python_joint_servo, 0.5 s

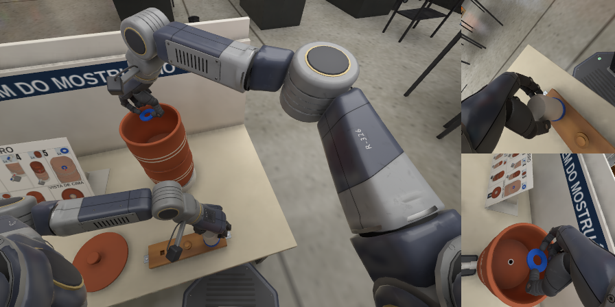R joints -19 100 -93 44 100 -65 -9, 507 231 364, 2 -14 -99, 32 94 -13, 23, tips 17 20 107, 17 73 108, 6 45 62, -10 43 56, -22 42 50. L joints 56 57 -122 119 54 -56 -17, 257 65 106, 0 17 -99, 0 99 17, 46, tips 15 -16 124, 24 -77 125, 6 -77 125, -10 -40 61, -21 -40 55. Torso joints 626. Base. Head 0 54. Camera 107 2 738, 58 0 -81, 0 -100 0
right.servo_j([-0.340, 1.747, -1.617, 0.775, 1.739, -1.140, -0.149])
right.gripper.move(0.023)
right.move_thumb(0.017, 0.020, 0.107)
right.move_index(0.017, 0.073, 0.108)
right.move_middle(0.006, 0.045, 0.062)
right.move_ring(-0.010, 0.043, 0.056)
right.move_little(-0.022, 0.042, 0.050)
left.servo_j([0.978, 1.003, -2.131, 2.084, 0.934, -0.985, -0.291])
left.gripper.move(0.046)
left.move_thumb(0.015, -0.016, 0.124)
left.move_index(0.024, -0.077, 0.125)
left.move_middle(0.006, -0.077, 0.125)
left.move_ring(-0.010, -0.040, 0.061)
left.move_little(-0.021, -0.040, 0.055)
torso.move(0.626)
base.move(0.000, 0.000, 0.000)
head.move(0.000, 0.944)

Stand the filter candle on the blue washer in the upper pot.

right.servo_j([-0.342, 1.747, -1.616, 0.772, 1.739, -1.140, -0.150])
right.gripper.move(0.008)
right.move_thumb(0.018, 0.027, 0.105)
right.move_index(0.018, 0.066, 0.105)
right.move_little(-0.021, 0.041, 0.051)
left.servo_j([0.948, 1.058, -2.009, 2.177, 1.017, -1.085, -0.243])
left.gripper.move(0.031)
left.move_thumb(0.016, -0.036, 0.120)
left.move_index(0.023, -0.064, 0.123)
left.move_middle(0.006, -0.065, 0.122)
left.move_ring(-0.010, -0.041, 0.058)
left.move_little(-0.021, -0.041, 0.052)
